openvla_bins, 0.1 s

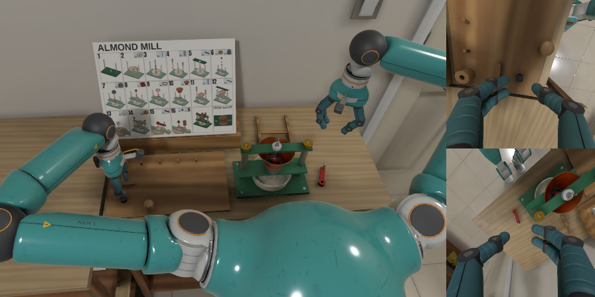R 296 -62 871, -2 63 77, -87 -40 30, 35, tips 0 -27 145, 12 26 146, -12 26 147. L -288 103 941, -1 64 77, 22 75 -62, 36, tips 0 27 146, 12 -26 147, -12 -26 146. Base. Camera 890, 2 -64 -77

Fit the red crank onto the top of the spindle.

130 132 131 129 110 108 73 128 128 128 128 128 128 128 128 128 126 132 133 128 126 126 72 128 128 128 128 128 128 128 128 128 128 128 128
